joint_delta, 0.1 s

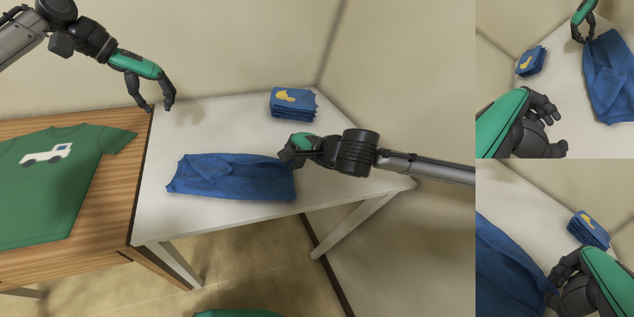R joints 87 64 -88 130 34 -63 75, 516 -146 29, 16 8 -98, 98 8 17, 12, tips 15 34 124, 21 61 125, 4 62 125, -13 61 121, -28 63 109. L joints 94 49 -64 78 106 -81 -44, 598 207 154, 0 -1 -100, -31 95 0, 30, tips 15 -25 124, 21 -70 125, 4 -69 125, -13 -70 121, -27 -72 109. Torso joints 167. Base. Head 0 34. Camera 185 0 406, 68 0 -74, 0 -100 0

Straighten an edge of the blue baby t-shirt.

R524467513466603447461510t500492501i500506500m500505500r500507500l500507500 L500500500499500500500501t500500500i500500500m500500500r500500500l500500500 B500500500
